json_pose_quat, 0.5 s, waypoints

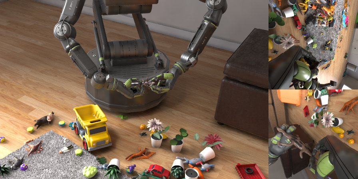R 386 -2 302, -26 95 18, 59 30 -75, 0, tips 18 35 106, 19 53 109, 7 44 66, -10 42 59, -22 41 54. L 483 13 364, 1 -100 4, -56 2 83, 7, tips 15 -36 124, 24 -56 125, 6 -59 125, -10 -43 55, -22 -42 51. Camera 1688 -387 1119, -82 21 -53, 23 97 3
{"right": {"position": [0.386, -0.002, 0.302], "rotation": [0.751, -0.566, -0.296, -0.167], "gripper": 0.000, "thumb": [0.018, 0.035, 0.106], "index": [0.019, 0.053, 0.109], "middle": [0.007, 0.044, 0.066], "ring": [-0.010, 0.042, 0.059], "little": [-0.022, 0.041, 0.054]}, "left": {"position": [0.483, 0.013, 0.364], "rotation": [0.687, 0.665, -0.200, 0.215], "gripper": 0.007, "thumb": [0.015, -0.036, 0.124], "index": [0.024, -0.056, 0.125], "middle": [0.006, -0.059, 0.125], "ring": [-0.010, -0.043, 0.055], "little": [-0.022, -0.042, 0.051]}}

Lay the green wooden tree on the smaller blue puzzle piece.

{"right": {"position": [0.387, -0.003, 0.301], "gripper": 0.019, "thumb": [0.017, 0.022, 0.107], "index": [0.018, 0.072, 0.109], "middle": [0.007, 0.043, 0.071], "ring": [-0.010, 0.042, 0.062], "little": [-0.021, 0.041, 0.055]}, "left": {"gripper": 0.000, "thumb": [0.015, -0.039, 0.124], "index": [0.023, -0.054, 0.126], "middle": [0.007, -0.054, 0.125], "ring": [-0.010, -0.040, 0.067], "little": [-0.021, -0.039, 0.060]}}
